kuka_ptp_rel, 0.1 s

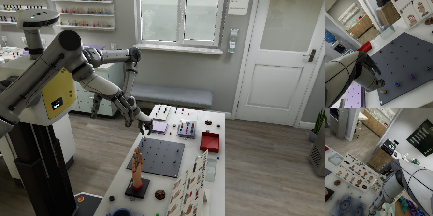R joints 70 75 -25 117 -100 102 -128, 514 -258 573, 0 0 -100, 100 0 0, 104, tips 9 -10 133, 25 112 135, 7 113 135, -11 113 131. L joints 51 75 -118 126 -16 -57 123, 430 322 89, 1 1 -100, -100 -4 -1, 6, tips 16 -34 134, 17 -67 135, 7 -47 80, -11 -44 71. Torso joints 881. Base. Camera 811 -812 951, -20 85 -49, 97 24 1

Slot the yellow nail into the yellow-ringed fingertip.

R: PTP_REL {A1 -0.08, A2 0.00, A3 -0.01, A4 0.01, A5 -0.04, A6 -0.06, A7 -0.02}
L: PTP_REL {A1 -0.98, A2 0.92, A3 -0.25, A4 -1.27, A5 -2.10, A6 1.64, A7 1.35}
